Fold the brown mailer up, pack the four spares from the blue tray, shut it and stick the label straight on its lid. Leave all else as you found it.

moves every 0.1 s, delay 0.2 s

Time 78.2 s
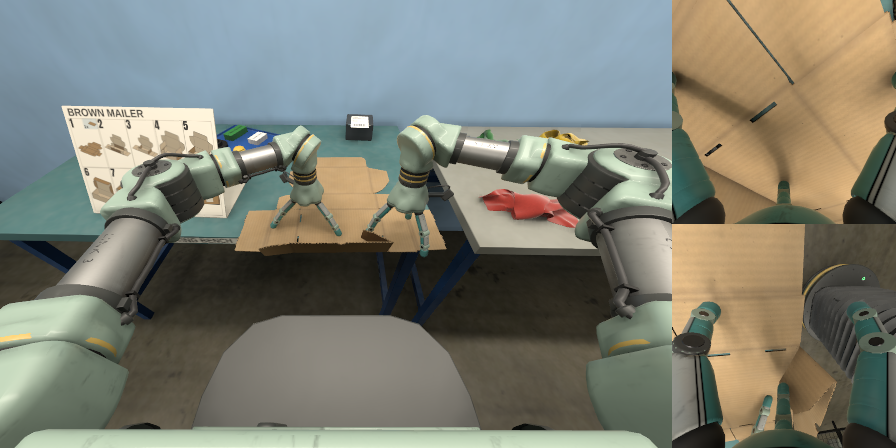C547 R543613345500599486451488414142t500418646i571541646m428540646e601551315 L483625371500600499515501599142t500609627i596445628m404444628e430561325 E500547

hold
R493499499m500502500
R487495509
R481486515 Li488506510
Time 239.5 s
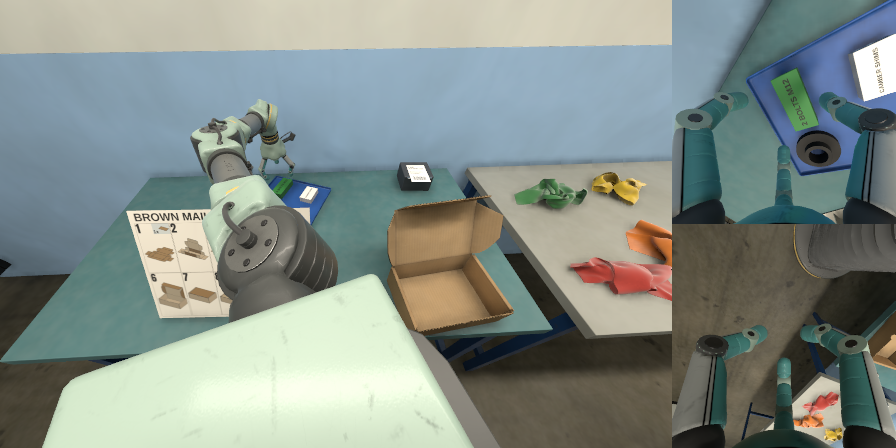C548 R601575190500600500499500600044t500470647i526515647m474515647e591530122 L444632441495598520596510473089t500552647i545473647m455474647e440564360 E569548

hold
L498517497500503500500
L496534496500506500500
L495545495501507500500
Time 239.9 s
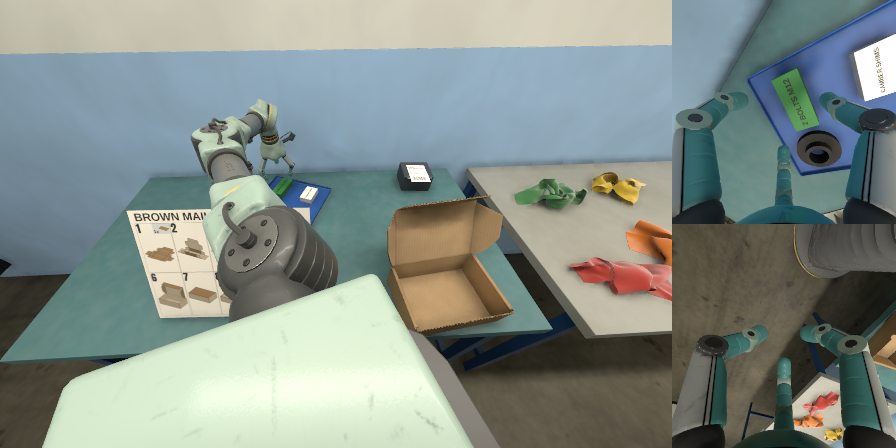C548 R601575190500600500499500600044t500470647i526515647m474515647e591530122 L444632441495598520596510473089t500552647i545473647m455474647e440564360 E569548

L495544496e509524502
L497537497501503500500e510523501
L498528498500502500500e513522502
L500517498
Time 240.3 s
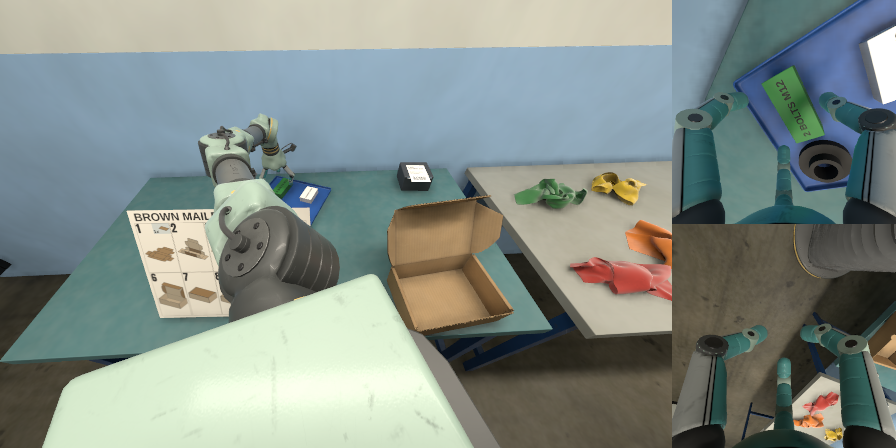C548 R601575190500600500499500600044t500470647i526515647m474515647e591530122 L443646440496598520594510468089t500552647i545473647m455474647e442571360 E569548

L500508498
hold
hold
hold
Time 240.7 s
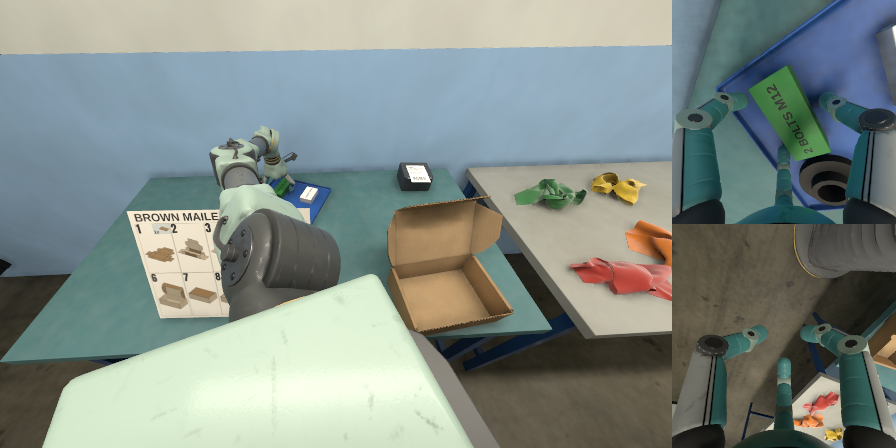C548 R602576190500600500499500600044t500470647i526515647m474515647e591530122 L443652440496598520594510466089t500552647i545473647m455473646e445574361 E569548

hold
L499499499t500495500i496503500m504503500
hold
Li496503500
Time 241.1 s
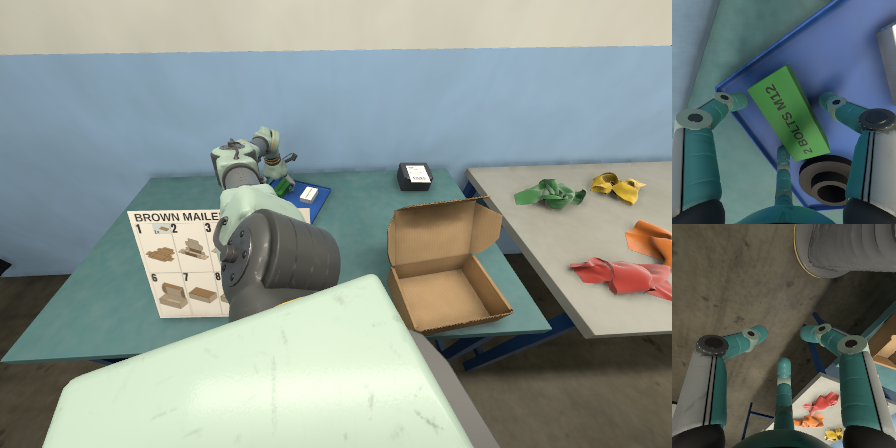C548 R601576190500600500499500600044t500470647i526515647m474515647e591530122 L443652440496598520594511466088t500552647i545474647m456473646e445575361 E569548

Lt500495500i496503500m504503500
Lt500495500i496502500m504503500
Lt500495500i496502500m504503500
Lt500495500i495502500m504503500
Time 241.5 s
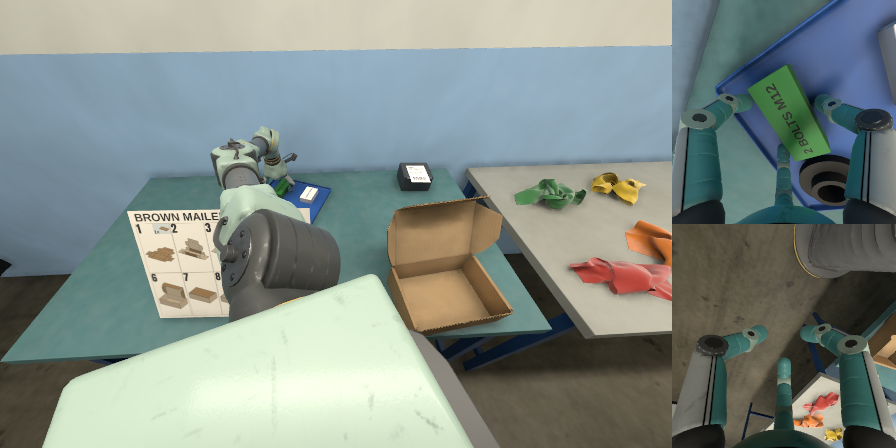C548 R601576190500600500499500600044t500470647i526515647m474515647e591530122 L443652440496598520594510466076t500545647i540477647m460476646e445575361 E569548

Lt500495500i496502500m504503500
Lt500495500i496503500m504503500
Lt500501500i496503500m504502500
Lt500501500i496503500m504502500
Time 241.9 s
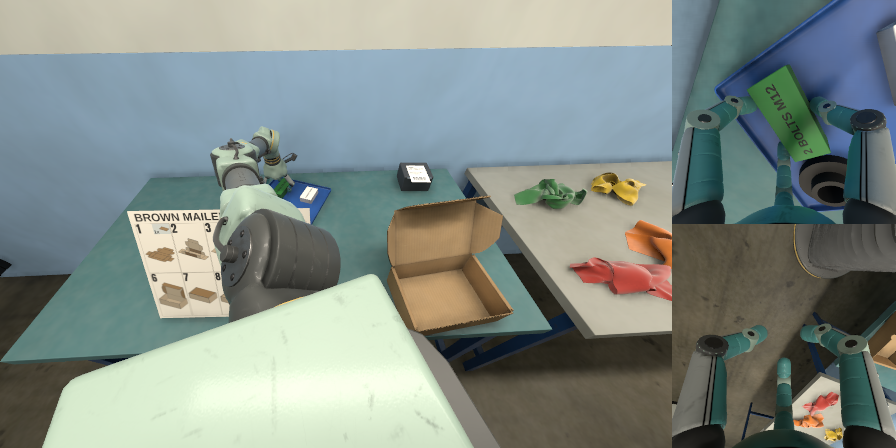C548 R601576190500600500499500600044t500470647i526515647m474515647e591530122 L443652440496598520594510466066t500540647i536479647m464480646e445575361 E569548

L499497499i495503500m504502500
L500495499i495503500m504502500
L500490499i495503500m504503500
L500478499i495504500m504503500e492492497
L500465499i495504500m499500500
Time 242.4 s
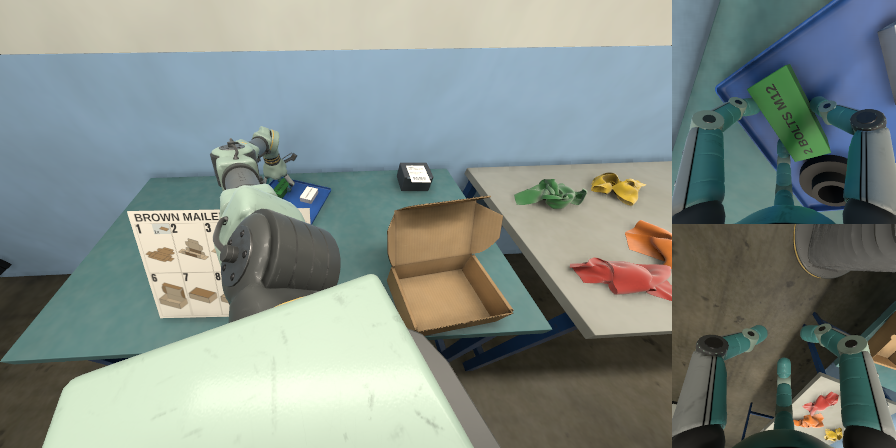C548 R601576190500600500499500600044t500470647i526515647m474515647e591530122 L443652440496598520594510466061t500542647i531481647m469482646e444574360 E569548

L499450498i499502500m500501500
L499441498t500491498i491505496m509506497
L500452498t500484496i483509492m519511493
Lt500497500i497501500m502501500
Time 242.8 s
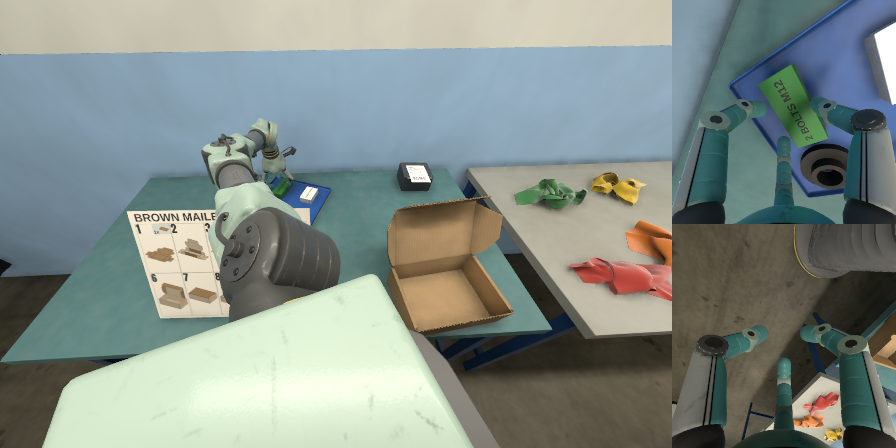C548 R601576190500600500499500600044t500470647i526515647m474515647e591530121 L443641440497598520594510466055t500541647i527485647m470483647e439568359 E569548

L500487499t500498501i501500502m500500502
Lt500500502i503499504m498499504
Li499501502m501501502
Lt500496501i497501501m503502501
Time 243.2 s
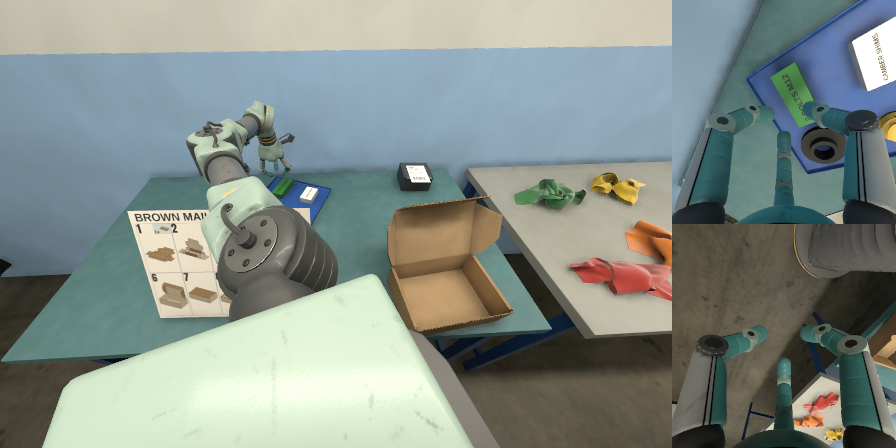C548 R602576190500600500499500600044t500470647i526515647m474515647e591530122 L443632440496598520594510466039t500533646i520488645m477487646e438565359 E569548

Lt500496500i496502500m505502500
Lt500495500i495503500m505503500
Lt500494500i495503500m505503500
Lt500495500i496503500m505503500
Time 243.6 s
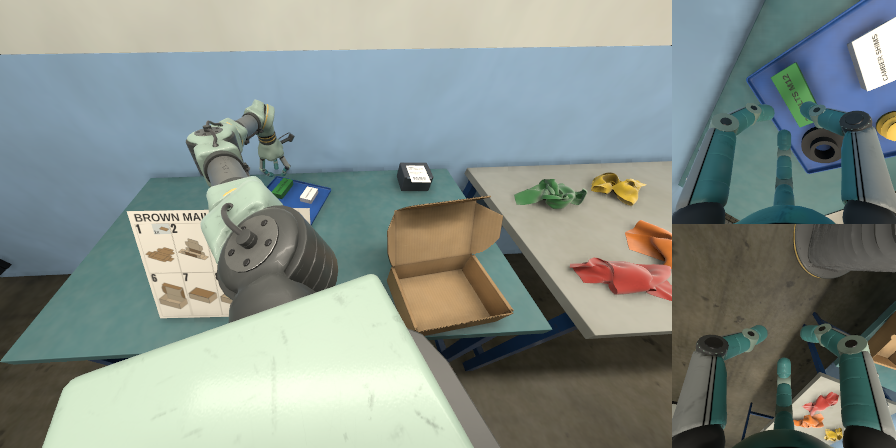C548 R602576190500600500499500600044t500470647i526515647m474515647e591530122 L443632440496598520594510466031t500528647i517490647m481489647e438564359 E569548

Lt500495500i495503500m505503500
Lt500495500i495503500m505503500
Lt500495500i495503500m505503500
Lt500495500i495503500m505503500
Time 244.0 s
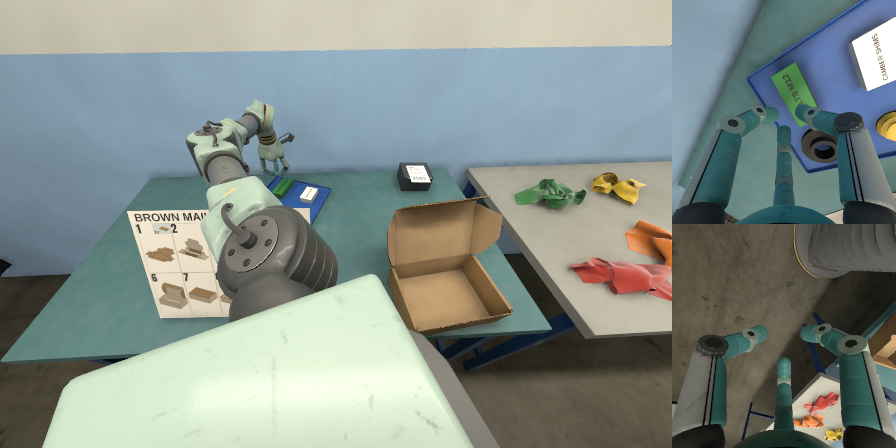C548 R602576190500600500499500600044t500470647i526515647m474515647e591530122 L443632440496598520594510466018t500522647i512493647m487493647e438564359 E569548

Lt500495500i495503500m506503500
Lt500495500i495503499m506503499
Lt500495500
Lt500495500i497501499
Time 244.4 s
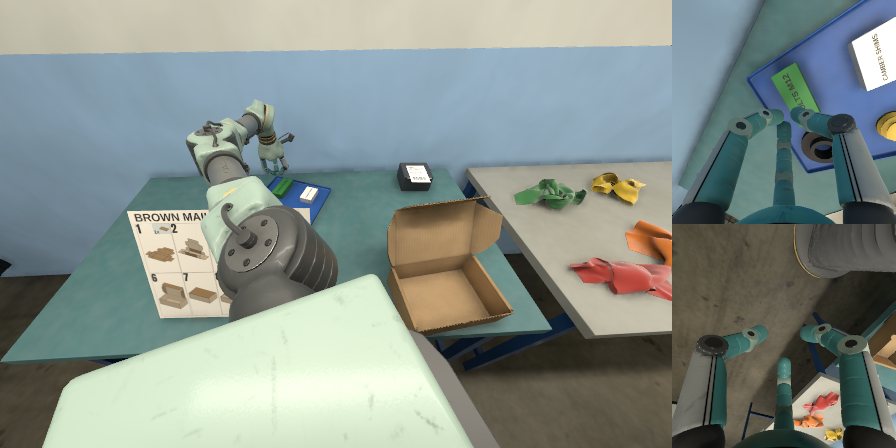C548 R602576190500600500499500600044t500470647i526515647m474515647e591530122 L443632440496598520594510466006t500516647i507496647m492496648e438564359 E569548

L500506499t500505500i510493499m491494499
L500520499499499500500t500515500i517489499m483490499
L501532499t500523500i523486500m477486500e513516505
L500538499499498499500t500526500i525485500m475485500
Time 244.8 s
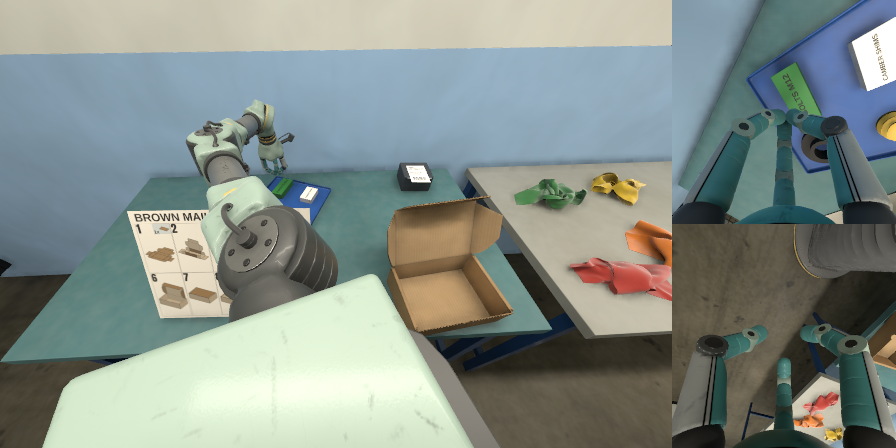C548 R602576190500600500499500600044t500470647i526515647m474515647e591530122 L443633440496598520594510466008t500514647i509495647m491495647e439565359 E569548

L500536499t500527500i525485500m475485500
L500531499i518489500m482489500
L500525499e514518503
L499520499e513518502
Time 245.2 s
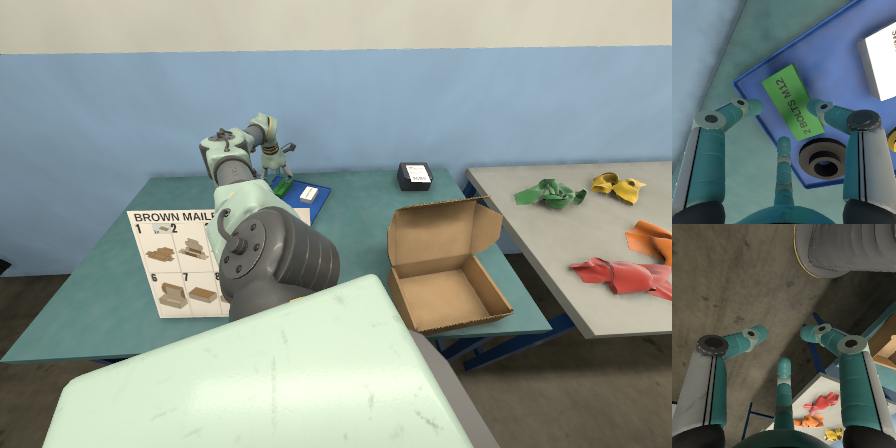C548 R601576190500600500499500600044t500470647i526515647m474515647e591530122 L443645440497598519594509468073t500546647i538478647m462478647e443571361 E569548

L500515498
hold
hold
hold
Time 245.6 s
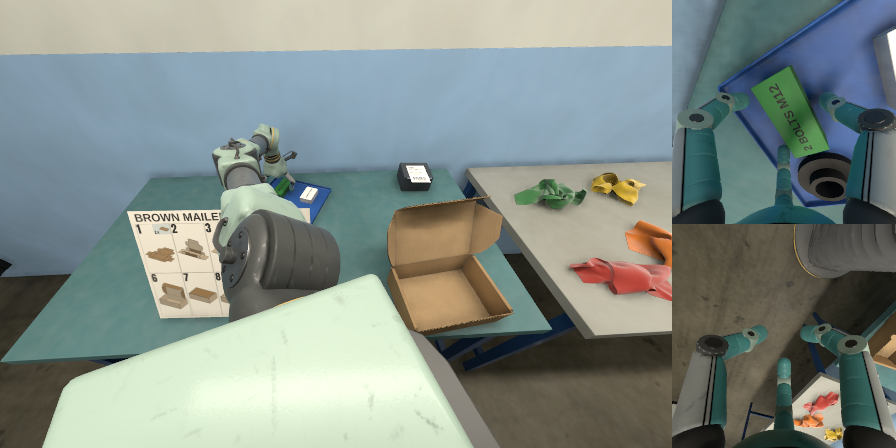C548 R601576190500600500499500600044t500470647i526515647m474515647e591530122 L443652440497598519594509468088t500552647i545474647m455474647e446576361 E569548

L499500499500500500500m499501500
hold
hold
hold
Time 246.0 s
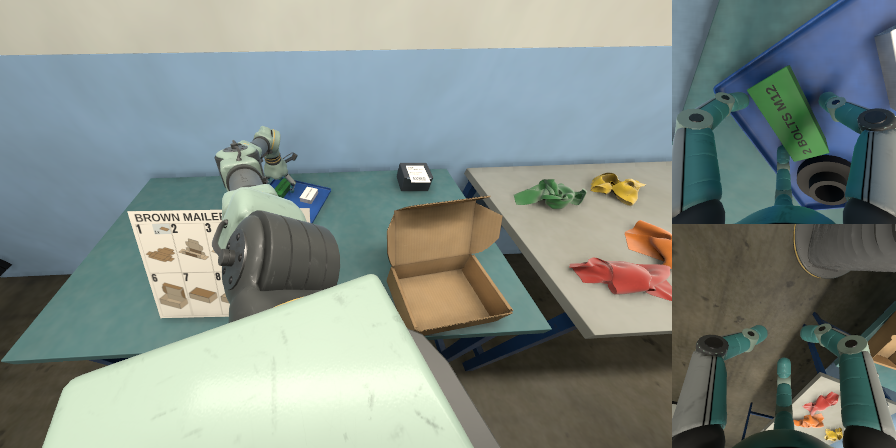C548 R601576190500600500499500600044t500470647i526515647m474515647e591530122 L443652440496598518594510468088t500552647i545474647m455473647e447576362 E569548

hold
Lt500495500i496503500m504503500
hold
hold
Lt500495500i496502500m504503500
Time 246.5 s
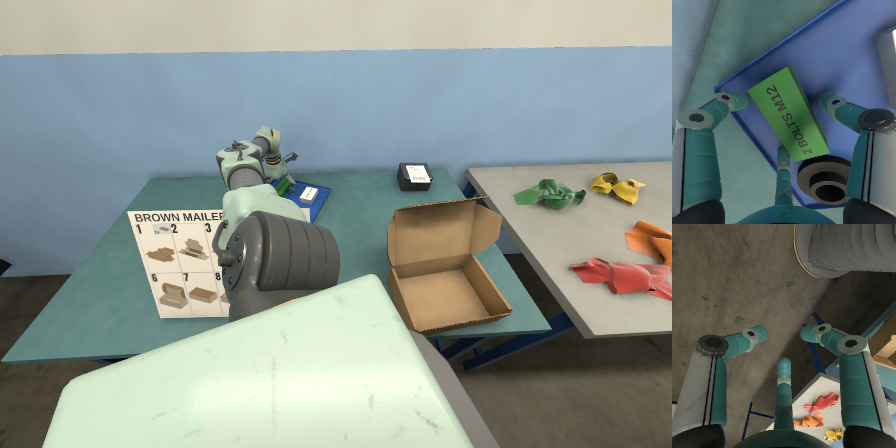C548 R601576190500600500499500600044t500470647i526515647m474515647e591530122 L443652440496598518594510468085t500550647i543475647m456474647e447576362 E569548

Lt500495500i496502500m504503500
Lt500495500i496502500m504503500
Lt500495500i495503500m504503500
Lt500495500i495503500m504503501
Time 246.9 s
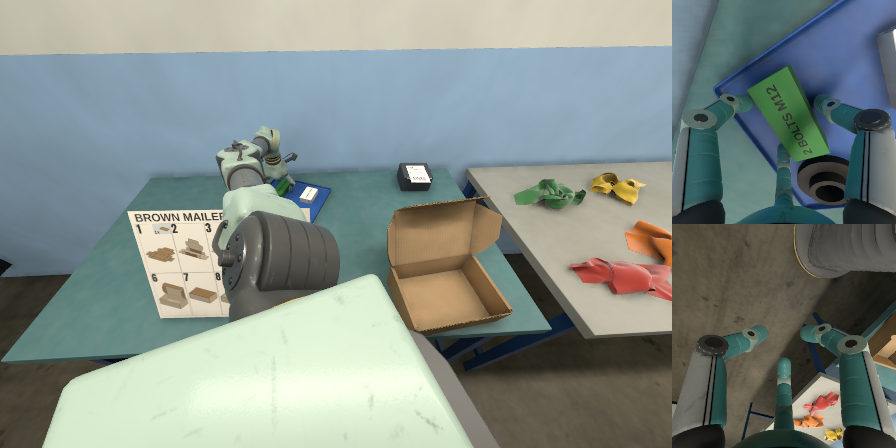C548 R601576190500600500499500600044t500470647i526515647m474515647e591530122 L443652440496598518594509468075t500545647i539478647m460477646e447576362 E569548

Lt500495500i495503500m504503501
Lt500494500i495503500m504503500
Lt500500499i499500500m505503500
Lm505503500
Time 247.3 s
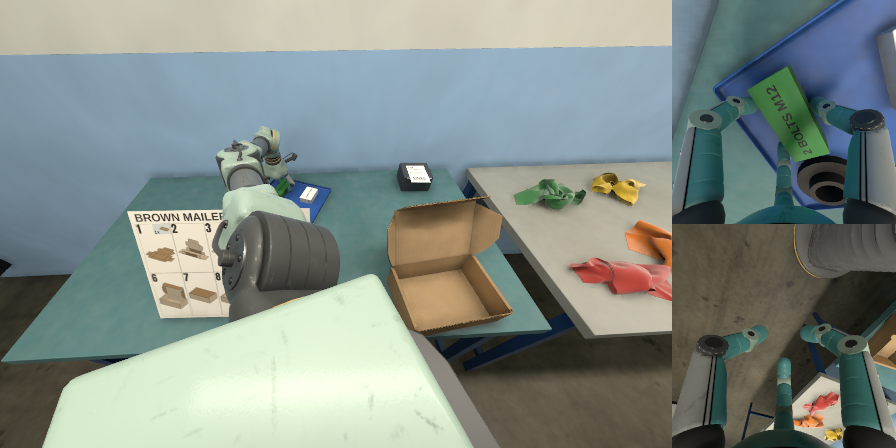C548 R601576190500600500499500600044t500470647i526515647m474515647e591530122 L443652440496598518594509468065t500540647i534480647m463479647e447576362 E569548

hold
Lm505503500
Lm505503500
Lt500500501m505504500
Lm505504500
L500498499m505504499
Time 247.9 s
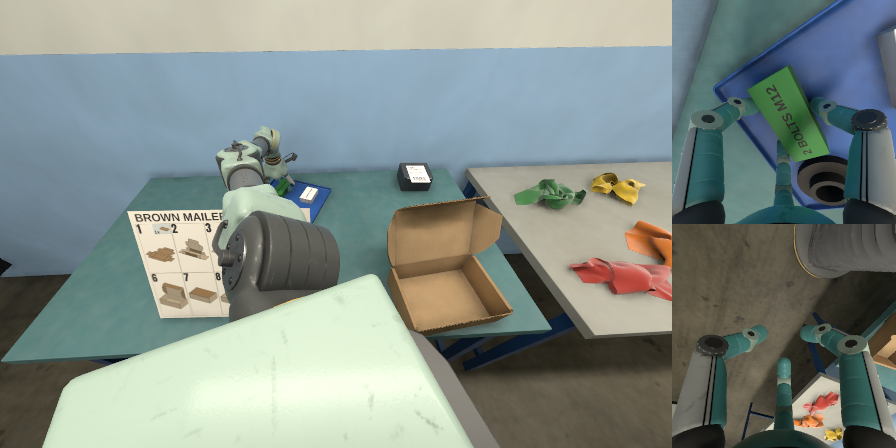C548 R601576190500600500499500600044t500470647i526515647m474515647e591530122 L443653440496598518594509468062t500541646i533480647m469481647e447576362 E569548

L500497499t500494499i492505498m507505498
Lt500484496i480512493m518512492
Lt500475492i471517487m526517486
Lt500474491i477516489m524517487
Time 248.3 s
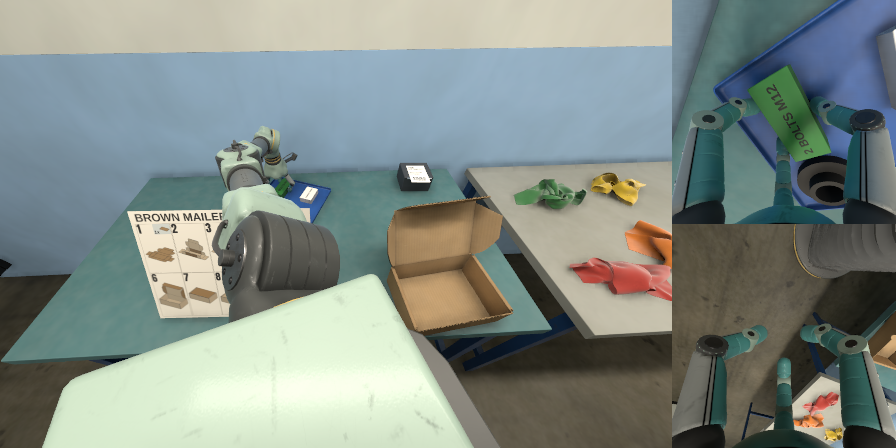C548 R601576190500600500499500600044t500470647i526515647m474515647e591530122 L443652440497598518594509468053t500541647i528482646m475483646e447576361 E569548

Lt500471490i485515492m517518490
Lt500473491i495515496m508518494
Li498516497m504519495
Li498517497m503520495
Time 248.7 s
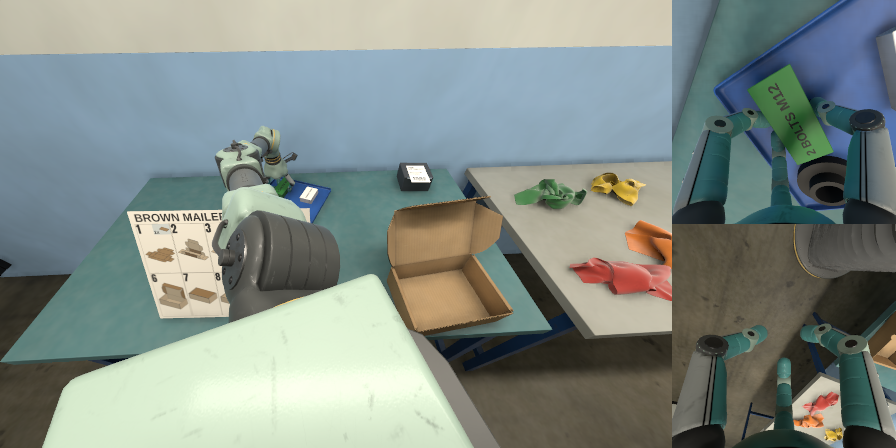C548 R601576190500600500499500600044t500470647i526515647m474515647e591530121 L443652440497598518594509468038t500540647i514485642m488485642e447576361 E569548

L499494498
L499490497i499517496m502521494
L500480497i500517496m501521494e489492496
L500469497i501517497m501521495e485487494
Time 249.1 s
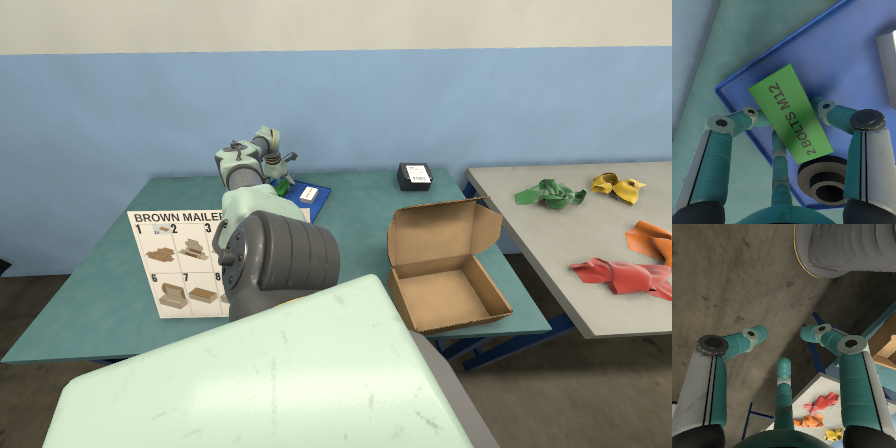C548 R601576190500600500499500600044t500470647i526515647m474515647e591530121 L443652440497598518594509468038t500541647i515486643m487486643e446575361 E569548

L500456497i502517497m500521495
L499442497
L500444498i504517497m498521495
L500460498
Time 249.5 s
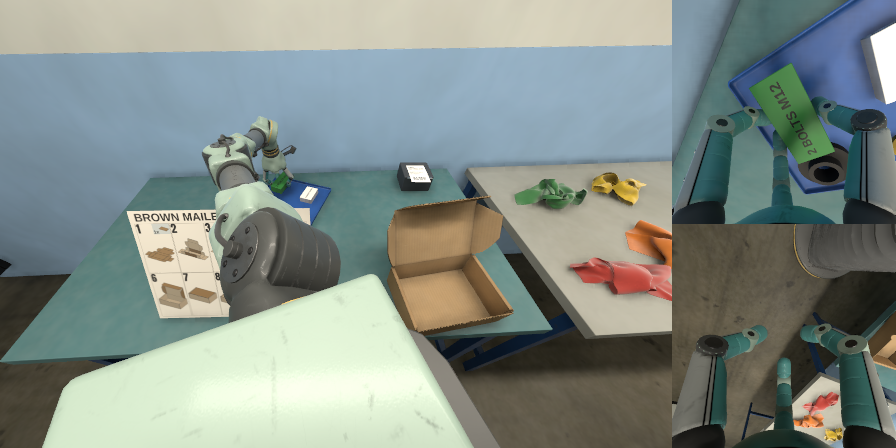C548 R601576190500600500499500600044t500470647i526515647m474515647e591530121 L443640440497598519594509468038t500542647i515487643m487487643e441570359 E569548

hold
L500491499
hold
hold
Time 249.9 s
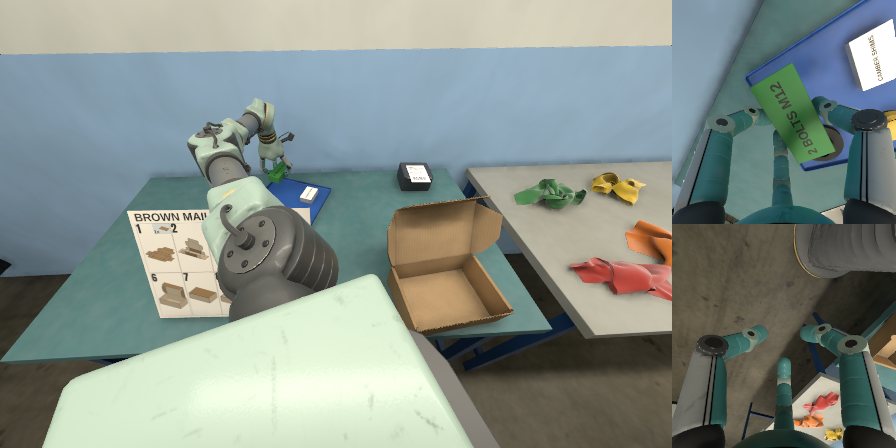C548 R602576190500600500499500600044t500470647i526515647m474515647e591530122 L443631440497598519594509468038t500543647i515487643m487487643e438565359 E569548

hold
L515486485500503500500e487500492
L529475472499506500500e477497484
L541465462499509500500t500470490i505517497m498520496e472494480
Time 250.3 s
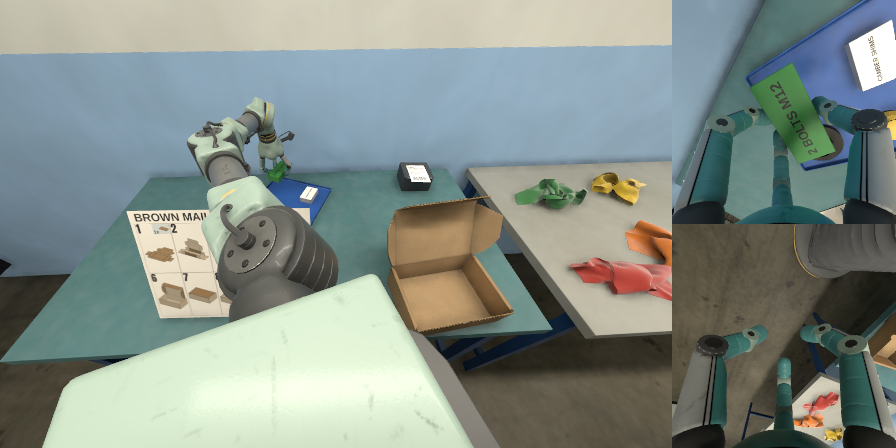C548 R602576190500600500499500600044t500470647i526515647m474515647e591530121 L444630439497598518594509467038t500543647i515487643m487487643e438565358 E569548

L545460457499510500500
L547459456498511499500
L548459455498511499500
L548460456498511499500e492486495
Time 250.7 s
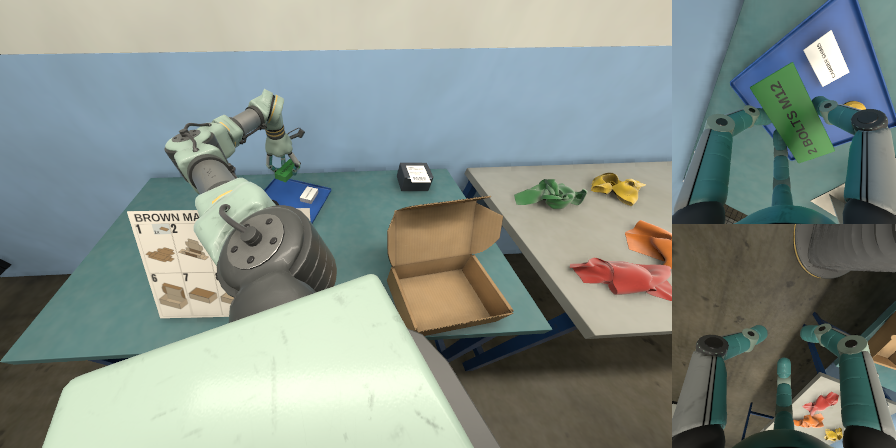C548 R602576190500600500499500600044t500470647i526515647m474515647e591530122 L458620427498598518590509458039t500543647i516487643m487487643e429563353 E569548

L549460455498511499500e496488498
L549460455498511499500e501489502
L548460455498511499500e505490505
L548460455498511499500
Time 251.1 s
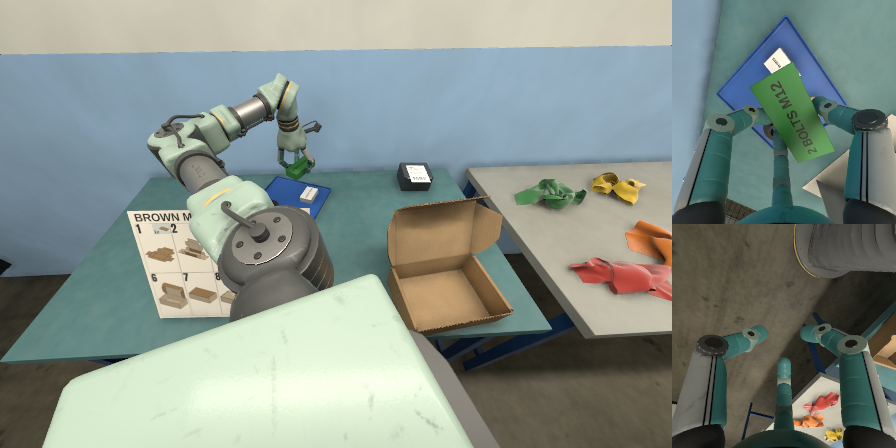C548 R601575190500600500499500600044t500470647i526515647m474515647e591530122 L473608414501599516585508447039t500543647i516487643m487487643e427558351 E569548

L549460455498511499500
L549460455498511499500
L548460455498511499500
L549461455498512499500e525490519
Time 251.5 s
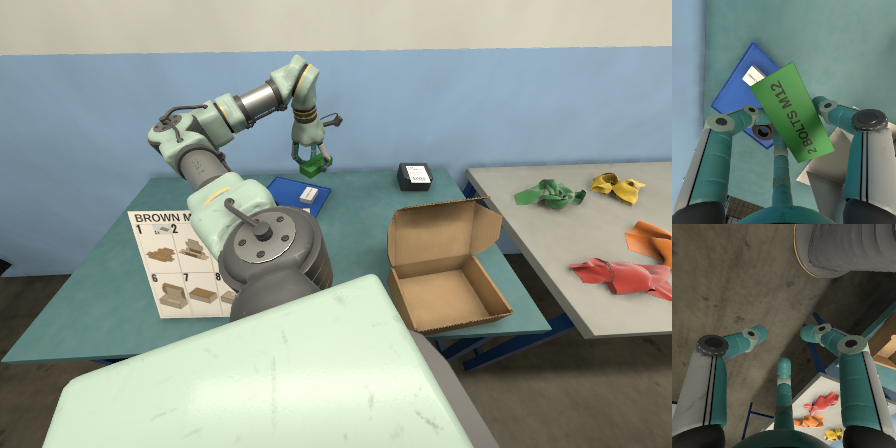C548 R601576190500600500499500600044t500470647i526515647m474515647e591530122 L488596401504599515578506438039t500543647i516487643m487487643e429555353 E569548

L549462455498512499500e531492521
L550466454498512499500e535494523
L551470453498511499500e540493524
L552475451499511498500e544494524
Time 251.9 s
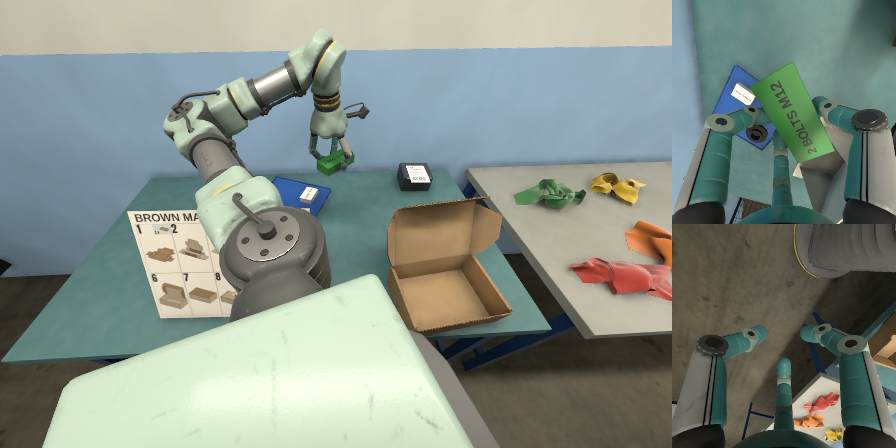C548 R601576190500600500499500600044t500470647i526515647m474515647e591530122 L504585387506599512570505428039t500543647i517487643m487487643e438551359 E569548

L553480450499511498500e549495524
L554485450499511498500
L554488449499511499500
L555491449499511499500
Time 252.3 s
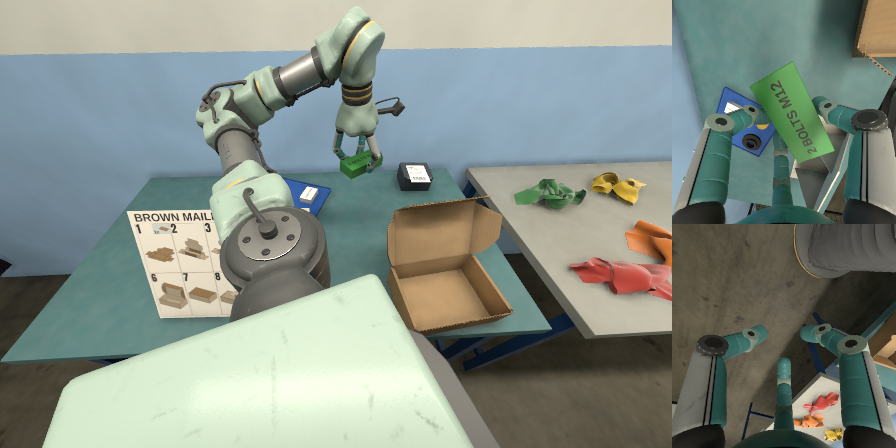C548 R601576190500600500499500600044t500470647i526515647m474515647e591530122 L520578372509599511561503421039t500543647i517488643m487487643e451550367 E569548

L555492449499511498500
L555492449499511498500
L554492449499511498500
L555494449499511498500e577493504
